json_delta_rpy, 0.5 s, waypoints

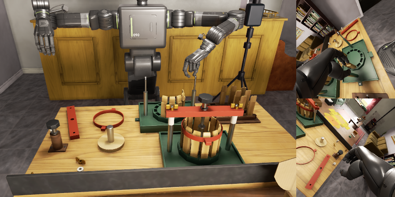R 412 -436 376, 0 0 -100, 97 25 0, 30, tips 15 24 124, 21 69 125, 4 69 125, -12 70 122, -28 72 109. L 377 230 232, 1 -1 -100, -28 96 -1, 20, tips 15 -29 124, 23 -64 125, 6 -64 125, -10 -41 65, -21 -39 59. Base. Camera 1473 -76 674, -88 7 -46, 7 100 0

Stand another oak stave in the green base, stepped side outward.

{"right": {"position": {"x": -2.4, "y": 1.1, "z": 1.4}, "rotation": {"roll": -0.1, "pitch": -0.1, "yaw": 0.0}, "thumb": {"thumb_x": 0.1, "thumb_y": 0.0, "thumb_z": 0.0}, "index": {"index_x": 0.0, "index_y": -0.7, "index_z": 0.2}, "little": {"little_x": 0.1, "little_y": 0.2, "little_z": 0.0}}, "left": {"position": {"x": -55.0, "y": 125.0, "z": -36.5}, "rotation": {"roll": 0.4, "pitch": -0.1, "yaw": 46.8}, "thumb": {"thumb_x": 0.1, "thumb_y": 0.8, "thumb_z": 0.0}, "index": {"index_x": -0.1, "index_y": 0.7, "index_z": 0.0}, "middle": {"middle_x": 0.0, "middle_y": -0.1, "middle_z": 0.0}, "ring": {"ring_x": 0.0, "ring_y": 0.0, "ring_z": 0.2}, "little": {"little_x": 0.3, "little_y": 0.0, "little_z": 0.0}}}
